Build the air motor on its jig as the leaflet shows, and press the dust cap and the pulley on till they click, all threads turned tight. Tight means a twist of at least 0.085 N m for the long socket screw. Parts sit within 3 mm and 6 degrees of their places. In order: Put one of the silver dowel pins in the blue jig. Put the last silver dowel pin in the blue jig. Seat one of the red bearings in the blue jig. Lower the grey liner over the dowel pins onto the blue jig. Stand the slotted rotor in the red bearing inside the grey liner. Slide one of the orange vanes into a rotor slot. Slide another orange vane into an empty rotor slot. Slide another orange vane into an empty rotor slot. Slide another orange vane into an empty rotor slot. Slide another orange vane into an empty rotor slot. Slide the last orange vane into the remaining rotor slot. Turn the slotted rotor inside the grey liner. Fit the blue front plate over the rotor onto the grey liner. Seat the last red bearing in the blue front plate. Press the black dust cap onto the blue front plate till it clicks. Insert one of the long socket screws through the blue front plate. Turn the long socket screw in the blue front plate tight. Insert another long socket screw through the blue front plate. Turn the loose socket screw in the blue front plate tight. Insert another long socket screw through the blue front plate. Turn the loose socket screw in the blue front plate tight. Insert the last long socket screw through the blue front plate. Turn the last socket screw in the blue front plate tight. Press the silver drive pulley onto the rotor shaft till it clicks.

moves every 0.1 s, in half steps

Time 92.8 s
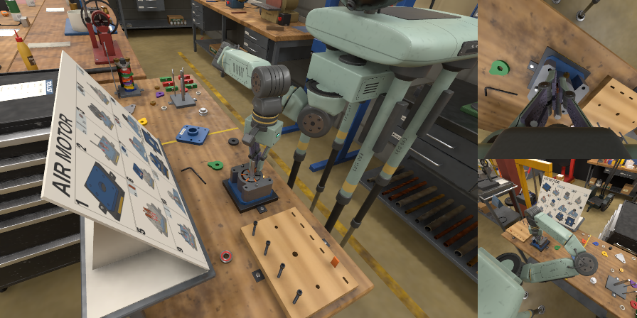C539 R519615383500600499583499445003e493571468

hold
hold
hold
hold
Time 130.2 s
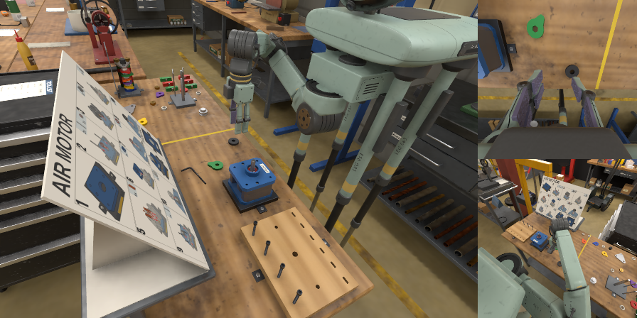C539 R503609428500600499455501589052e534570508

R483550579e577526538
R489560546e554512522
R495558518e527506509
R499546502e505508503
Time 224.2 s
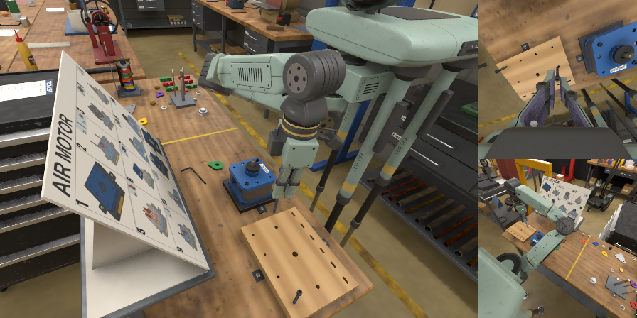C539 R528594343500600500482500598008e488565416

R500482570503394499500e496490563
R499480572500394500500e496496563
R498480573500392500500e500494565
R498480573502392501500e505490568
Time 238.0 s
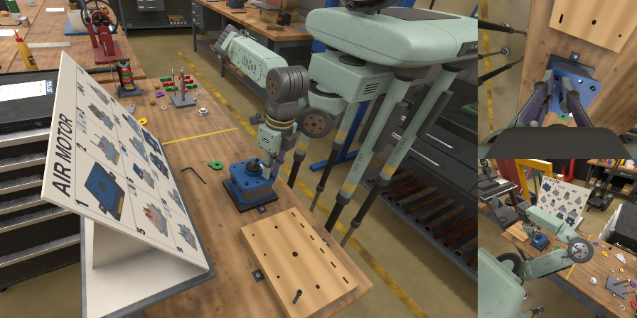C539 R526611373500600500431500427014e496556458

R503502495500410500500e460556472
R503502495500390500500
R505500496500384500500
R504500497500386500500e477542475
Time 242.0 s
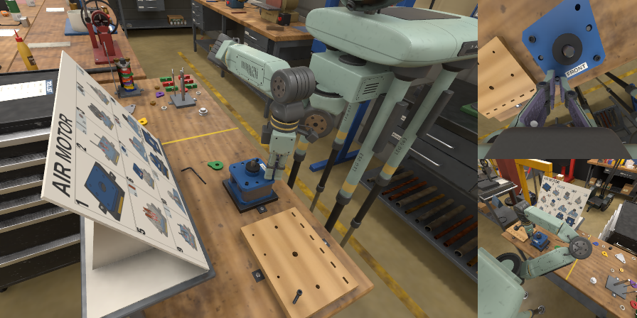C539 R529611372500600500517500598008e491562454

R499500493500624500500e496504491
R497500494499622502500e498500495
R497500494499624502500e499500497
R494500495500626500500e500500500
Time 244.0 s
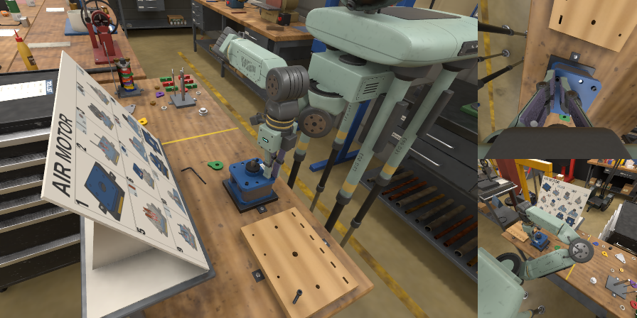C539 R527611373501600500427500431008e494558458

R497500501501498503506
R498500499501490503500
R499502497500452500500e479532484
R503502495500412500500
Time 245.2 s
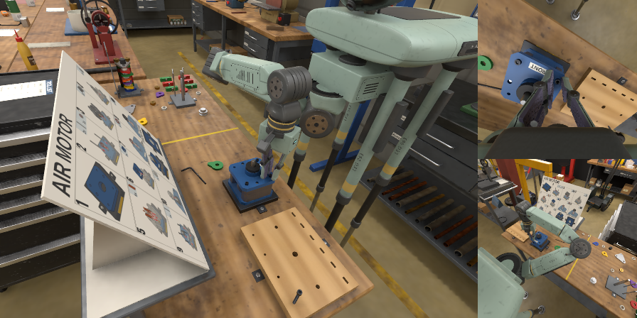C539 R527611373500600500587500451014e487571451

R500500500500384500500e498502499
R500500500500384500500e502496501
R500500500500384500500e499502497
R500500500500384500500e496510495
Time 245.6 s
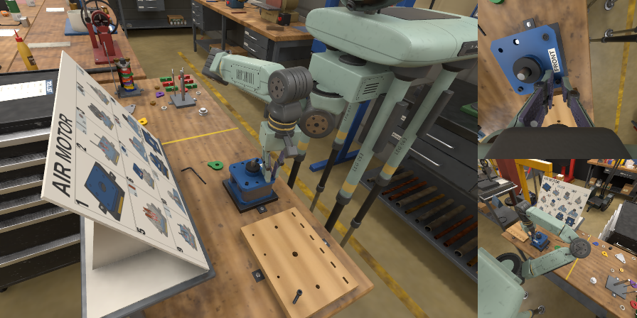C539 R527612372500600500595500532014e486571450

R500500500500386500500e500500500
R500500500500386500500e503494504
R500500500500384500500e500500500
R500500500500386500500e499502502
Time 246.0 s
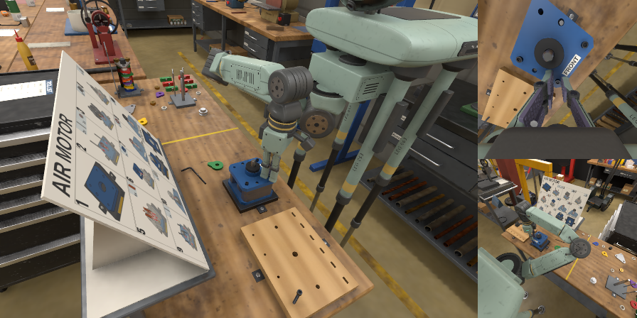C539 R527611372500600500541500591014e486571450

R500500500500382500500e501498503
R500498500500386500500e503494504
R502498501500386500500e502496501
R502500501500386500500e499504497
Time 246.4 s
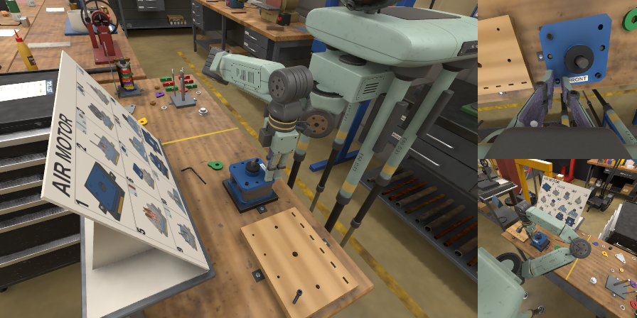C539 R528611373500600500461500592014e487571450

R503500504500386500500e498506499
R502500505500382500500e501502503
R499500506500384500500e503500508
R499500506500390500500e498510504
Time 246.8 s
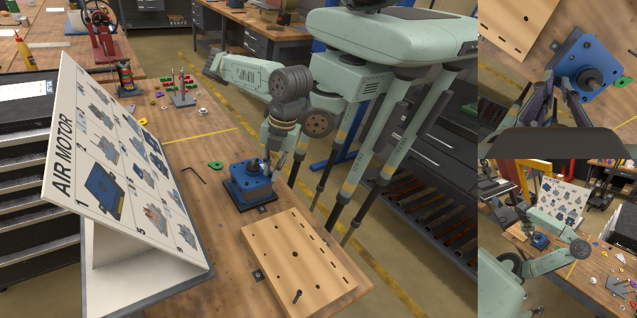C539 R528611374500600500406500533014e486572451

R498500504502430501500
hold
R500500500500496500500
hold
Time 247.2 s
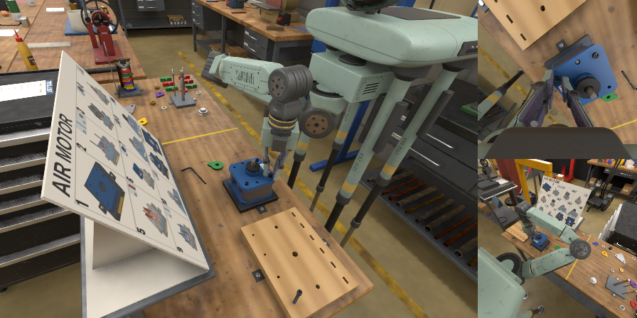C539 R528611374500600500401500512014e486574450

hold
R500500500500508500493
R500500500500522500500
R503500499500560500500
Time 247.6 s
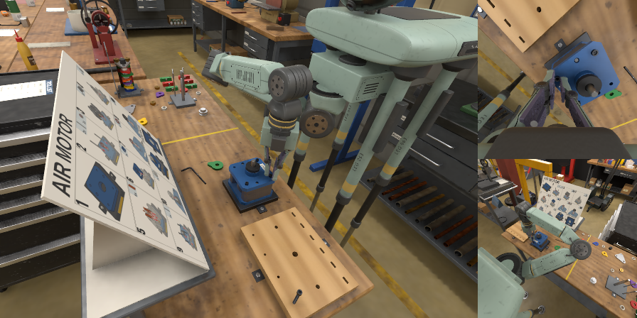C539 R528611374500600500403500523009e486573451

R504500497500598500500e533432527
R505500496500618500500e535432523
R505500496500622500497e520460508
R503500495500622500500e507484499
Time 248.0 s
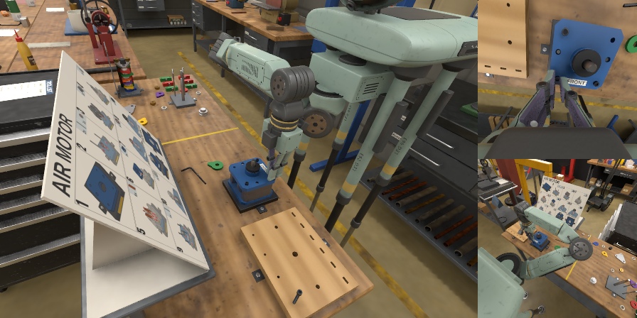C539 R529611373500600500453500588008e492562455

R501500494500626500500e496502491
R501500494500624500500e494508490
R499500493500626500500e496504491
R499500493500624500500e497502494
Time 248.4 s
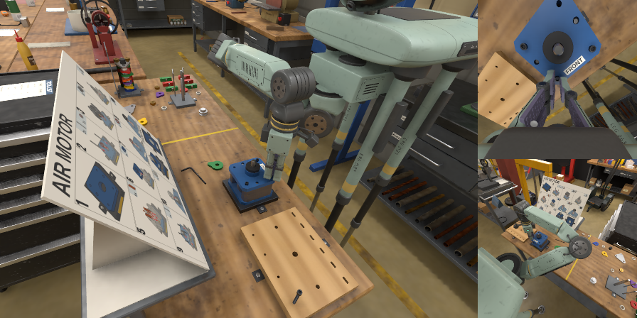C539 R529611372500600501539499592008e491562453

R497500494499622502500e496504495
R497500494499622502500e496504495
R494500495500622500500e496506498
R493500496498624499500e497506501
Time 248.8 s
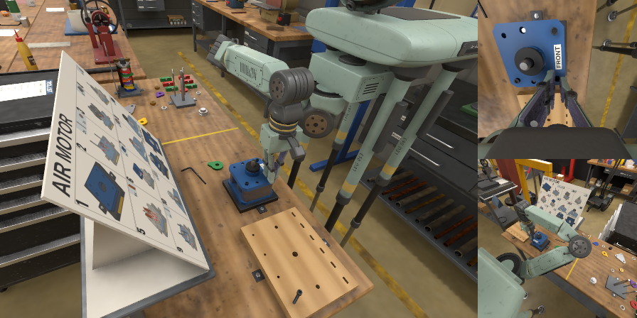C539 R528611371501600501596499528008e491562452

R493500496499624502500e502496505
R494500499499624502500e505494507
R493500501499624502500e502500505
R493500501500626500500e497508505
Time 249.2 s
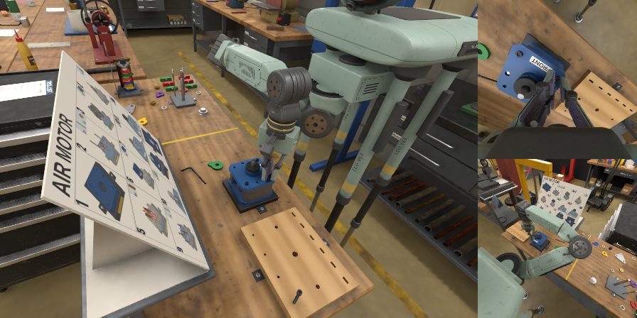C539 R527611371500600500583500444008e491562453

R495500502500624500500e497508505
R495500504499624502500e506496510
R495500504499622502500e507492513
R497500505499622502500e504498509
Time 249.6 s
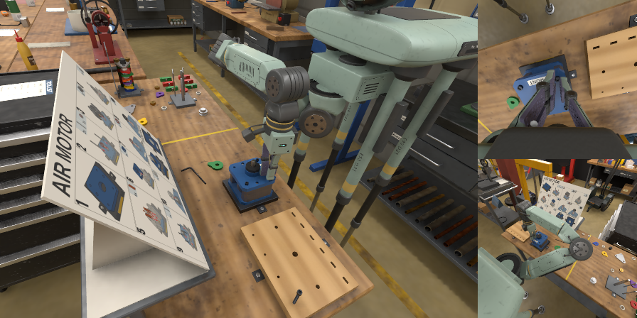C539 R526611372500600500508500400008e491562455

R499500506500624500500e503500508
R500500504500624500500e514480512
R500500504500614500500
R501500503500574500500
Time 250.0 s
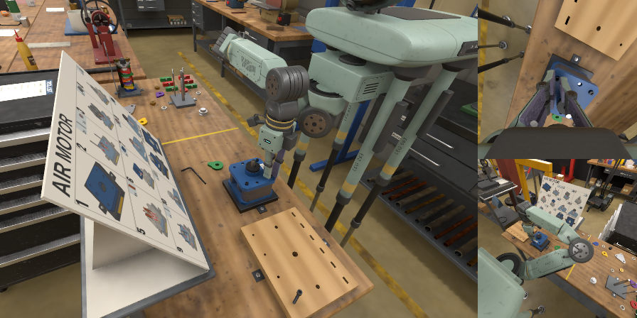C539 R526611373501600500432500427008e495558458

R499500502502530501500
hold
hold
R498500499499500502506
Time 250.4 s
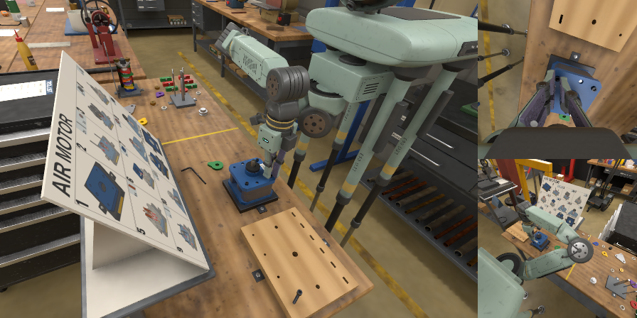C539 R527611374500600500428500431008e497555459

R498500499499492502500
R499500497500454500500e476534485
R503502495500412500500
R503502495500390500500
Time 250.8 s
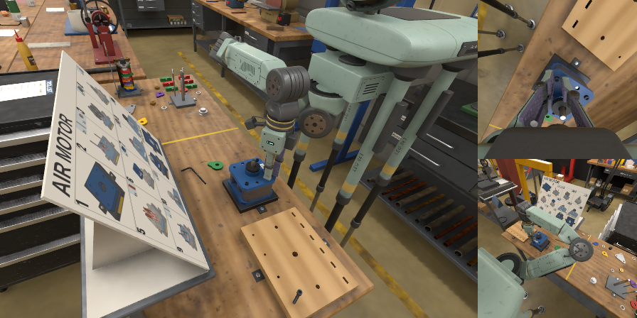C539 R527612373500600500462500407014e492561456

R505500496500384500500e458572460
R504500497500386500500e472550472
R503502499500384500500e487526482
R502500501499384502500e497508494
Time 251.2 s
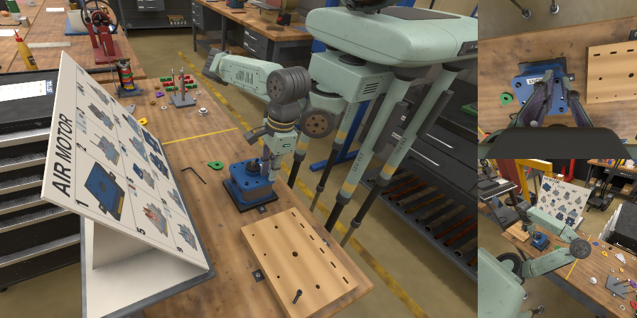C539 R527612372501600500543500410014e486572451

R502500501499384502500e500500500
R500500500500386500500e501498498
R500500500502386501500e504490502
R500500500500384500500e503494504
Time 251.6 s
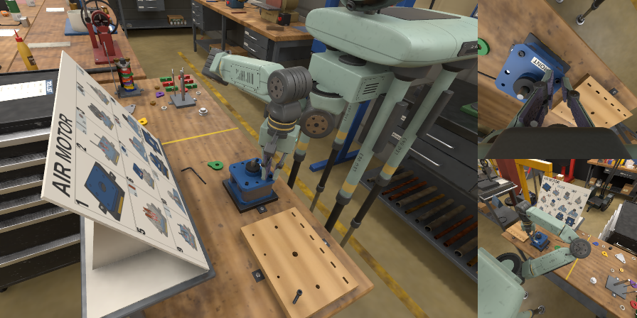C539 R527612372500600500595500470014e486571450

R500500500500384500500e500500500
R500498500500384500500e498502499
R500500500500386500500e500498500
R500500500500384500500e498502499
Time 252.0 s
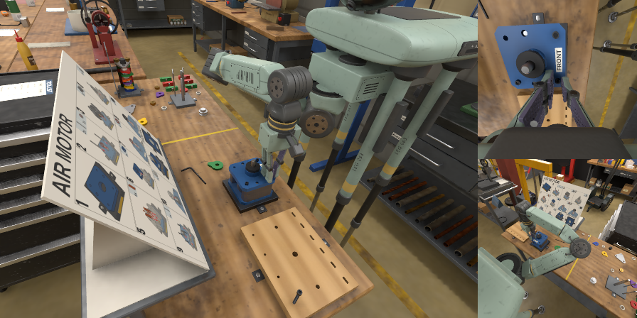C539 R527611372500600500587500550014e486571450

R500500500500384500500e497506496
R500500500500384500500e500500500
R500500500500386500500e502498501
R500500500500386500500e498504499
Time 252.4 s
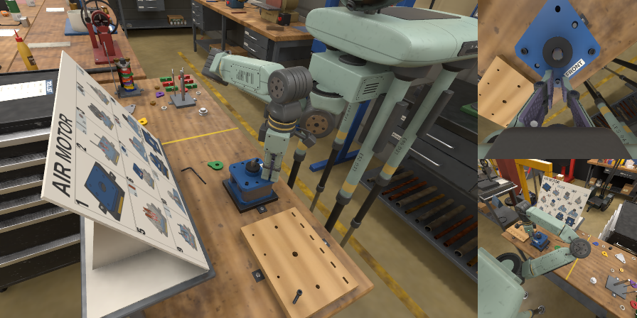C539 R527611372500600500531500595014e486571450

R500500500500384500500e502498501
R502500501500386500500e503494504
R503500504500384500500e504492505
R503498504500386500500e501498503
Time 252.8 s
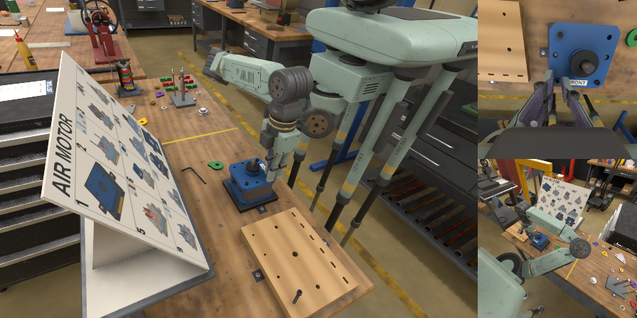C539 R528611373500600500451500587014e487571450

R500500504500386500500e499504502
R499500506500384500500e498508504
R499500506500392500500e503500508
R498500504500430500500e505492507
